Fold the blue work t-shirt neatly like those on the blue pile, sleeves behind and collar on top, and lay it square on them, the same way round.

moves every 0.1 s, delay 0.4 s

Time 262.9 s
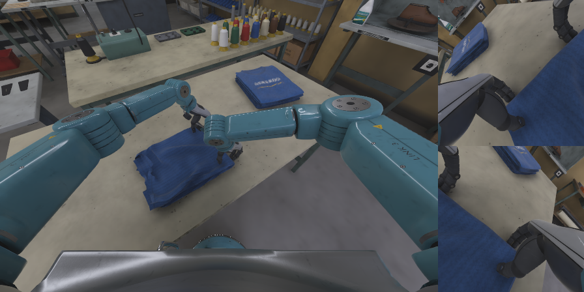C554 R508626327480597487581524553047t515516624i521578625m504578626e565553305 L479626368480597487419476447047t515484625i521422626m504422626e432559303 E500554

L499503500
R500501500
hold
hold
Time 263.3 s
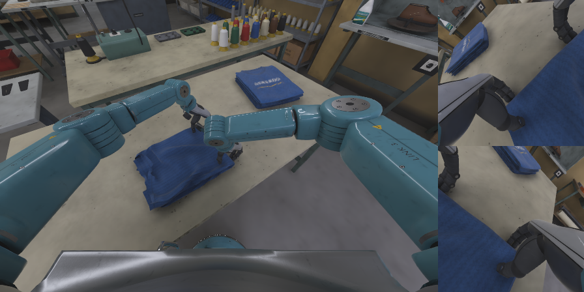C554 R508626327480597487581524553047t515516624i521578625m504578626e565554305 L479626368480597486419476447047t515484625i521422626m504422626e432559303 E500554

Rt500505500i500495500m500496500 L499502499500500500500t501494500i500504501m500505500
R499502499500500499500 L499502499501500499500
R499502499501500498500i500495500m500496500 L499502499502500498500t500494500i500504501m500505500
R499501500501499497500t500504500i500495500m500496500 L499502500502500498500t500495500i500506500m500505500
R500501500501499497500t500504500i500495500m500496500 L499502500502500498500t500494500i500507500m500505500
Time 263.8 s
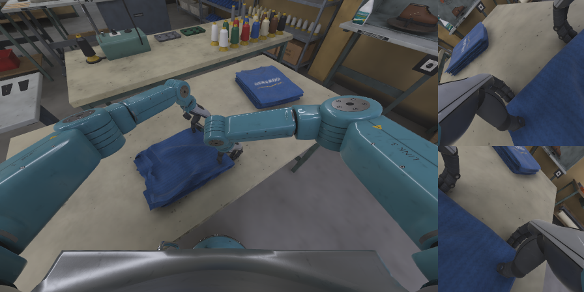C554 R508626327480597487581524553047t515516624i521577625m504578625e565554305 L479626368480597487419476447046t515484625i521423625m504423625e432560303 E500554

R500501500501500498500t500504500i500495500m500496500 L499502499502500498500t500494500i500507500m500505500
R500500500501500499500t500504500i500495500m500496500 Lt500494500i500507500m500505500
R500501501501500499500t500505500i500495500m500496501 L500502500500500499500t500493499i500507499m500505500
R500501501t500505500i500495500m500496501 Lt500492499i500507499m500505500
